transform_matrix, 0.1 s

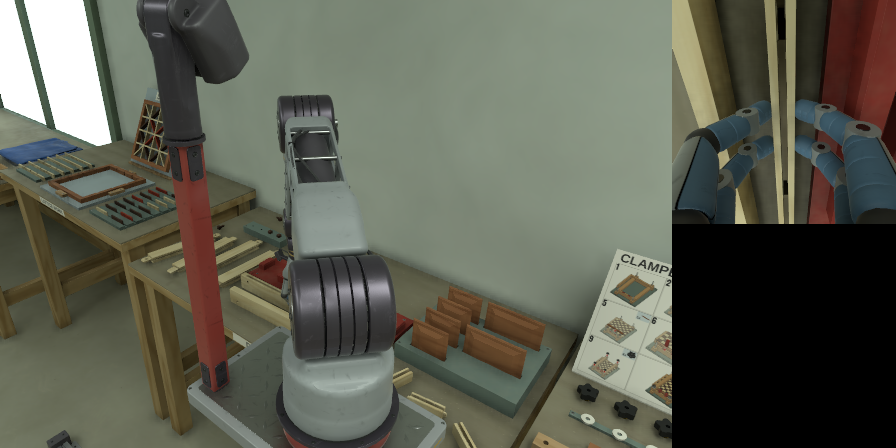R 568 466 46, 0 0 -100, 100 2 0, 16, tips 18 -16 147, 18 16 147, -18 16 147, -18 -16 147. Base. Camera -252 -329 872, 69 56 -45, 64 -77 1
matrix: -0.024 1.000 0.004 0.568 1.000 0.024 0.002 0.466 0.002 0.004 -1.000 0.046; gripper: 0.016; thumb: 0.018 -0.016 0.147; index: 0.018 0.016 0.147; middle: -0.018 0.016 0.147; ring: -0.018 -0.016 0.147
base: 0.000 0.000 0.000

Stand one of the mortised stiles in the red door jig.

matrix: -0.023 1.000 0.004 0.568 1.000 0.023 0.002 0.466 0.002 0.004 -1.000 0.046; gripper: 0.000; thumb: 0.018 0.012 0.132; index: 0.018 -0.021 0.125; middle: -0.018 -0.020 0.124; ring: -0.018 0.021 0.124
